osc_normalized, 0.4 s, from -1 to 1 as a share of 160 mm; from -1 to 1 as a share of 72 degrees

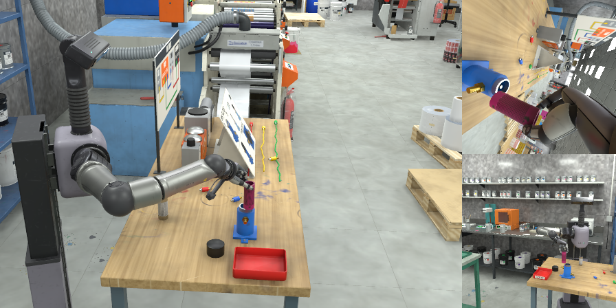R 548 -247 205, 78 -5 -62, 6 100 0, 18, tips 13 17 104, 12 59 105, 5 38 53, -9 35 47. Base. Camera 83 -1622 945, 26 88 -40, 96 -27 2

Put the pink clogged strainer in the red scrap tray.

[-0.043, -0.539, -0.153, 0.002, -0.001, -0.169, 0.94, 0.000, 0.000, 0.000, 0.000, 0.000, 0.000, 0.000, 0.000, 0.000, 0.000, 0.000, 0.000, 0.000, 0.000, 0.000]
